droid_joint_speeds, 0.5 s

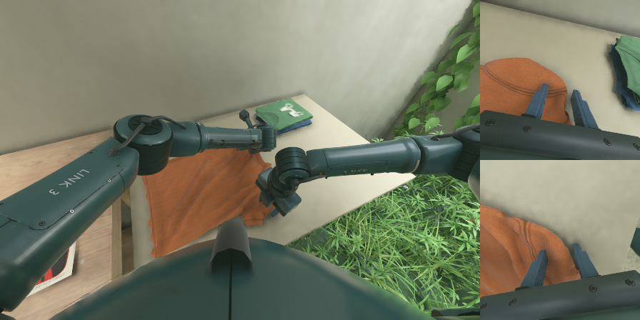R joints 77 38 -102 121 -116 73 143, 363 -96 18, 11 9 -99, -82 -55 -14, 44. L joints 79 -10 -113 52 42 -69 -77, 632 -38 30, 71 22 -67, 31 -95 0, 39. Torso joints 398. Base. Head -2 48. Camera 108 -3 504, 67 -2 -74, -4 -100 0

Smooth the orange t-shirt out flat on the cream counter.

[-0.01, 0.00, -0.01, -0.01, -0.01, -0.01, 0.00, 0.60, -0.03, -0.01, -0.01, -0.03, -0.01, 0.02, 0.01, 0.64, 0.000, 0.000, 0.000, 0.000, 0.00, 0.00]
